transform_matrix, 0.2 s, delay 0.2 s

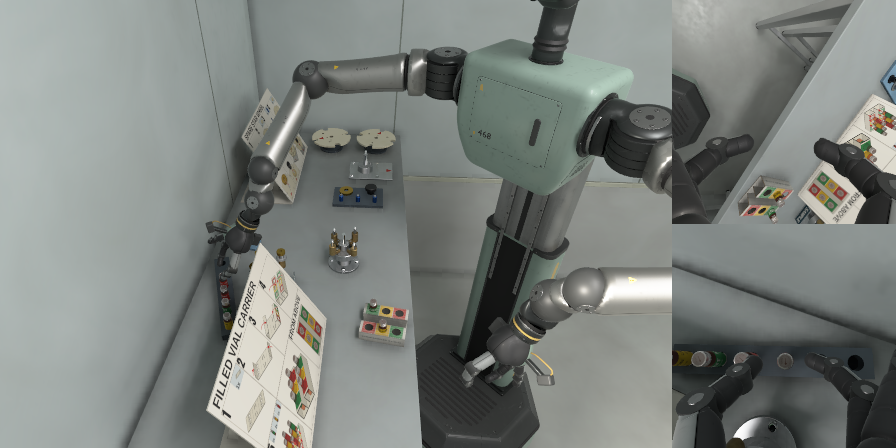R 674 -441 940, 51 -17 -84, -32 -95 0, 41, tips 0 -30 145, 23 103 129, 0 28 146, -23 103 129. L 452 236 984, 43 -18 -88, 87 -18 46, 54, tips 0 37 133, 23 -102 129, 0 -35 134, -23 -103 129. Base. Camera 1001 470 1808, -49 -61 -62, -77 63 -1
right matrix: 0.797 -0.319 0.513 0.674 -0.268 -0.948 -0.174 -0.441 0.542 0.001 -0.840 0.940; gripper: 0.041; thumb: 0.000 -0.030 0.145; index: 0.023 0.103 0.129; middle: 0.000 0.028 0.146; ring: -0.023 0.103 0.129
left matrix: 0.246 0.869 0.429 0.452 0.966 -0.184 -0.181 0.236 -0.079 0.460 -0.885 0.984; gripper: 0.054; thumb: 0.000 0.037 0.133; index: 0.023 -0.102 0.129; middle: 0.000 -0.035 0.134; ring: -0.023 -0.103 0.129
base: 0.000 0.000 0.000

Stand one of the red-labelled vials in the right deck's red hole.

right matrix: 0.797 -0.319 0.513 0.674 -0.268 -0.948 -0.174 -0.442 0.542 0.001 -0.841 0.923; gripper: 0.020; thumb: 0.000 -0.018 0.145; middle: 0.000 0.016 0.146
left matrix: 0.246 0.869 0.430 0.452 0.966 -0.184 -0.181 0.236 -0.078 0.460 -0.885 0.984; gripper: 0.055; ring: -0.023 -0.102 0.129
